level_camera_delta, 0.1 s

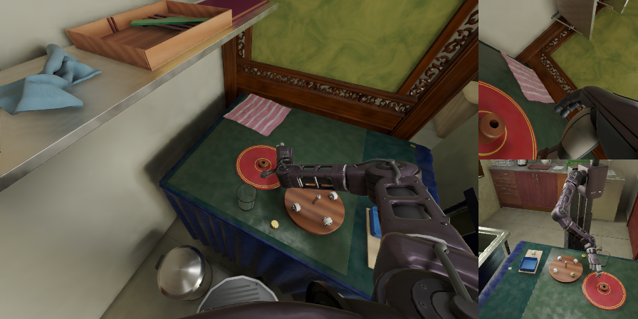R 171 600 491, 14 87 47, 3 -48 88, 57, tips 12 5 105, 20 74 105, 5 74 105, -8 34 55, -18 33 49. Base. Camera 725, 0 78 62, 100 0 0

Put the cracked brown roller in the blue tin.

R532501477510533518499t500500500i500500500m500500500r500500500l501500500
